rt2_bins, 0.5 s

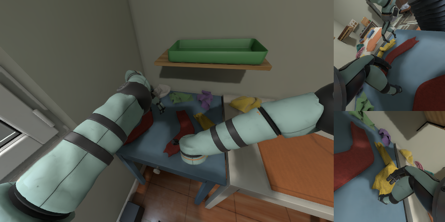R 501 -14 774, 8 -4 -100, 89 -44 9, 41, tips 12 12 105, 18 66 105, 3 66 106. L 623 246 842, 0 -1 -100, 13 99 -1, 53, tips 13 -7 105, 18 -72 105, 3 -72 105. Base. Head 17 29. Camera 218 28 1259, 68 26 -68, 29 -96 -8

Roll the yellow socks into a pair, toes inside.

0 128 124 116 128 128 128 125 128 128 128 128 128 128 128 128 128 128 128 128 128 128 128 88 128 128 128 128 128 128 128 128 128 128 128 128 128 128
